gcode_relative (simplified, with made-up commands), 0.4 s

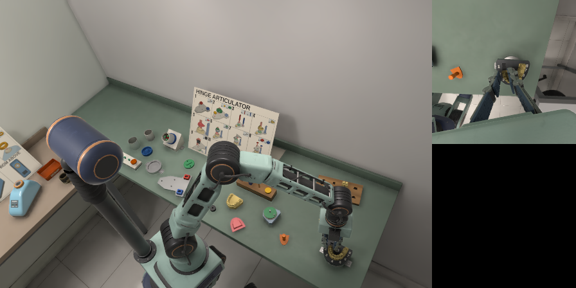R 403 -343 86, 0 0 -100, 50 -87 0, 21. Base. Camera -72 -551 1191, 36 58 -73, 72 -67 -18

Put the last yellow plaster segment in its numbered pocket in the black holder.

G91 G1 X8.3 Y3.2 Z16.7 A0.0 B0.0 C1.5 S20.8
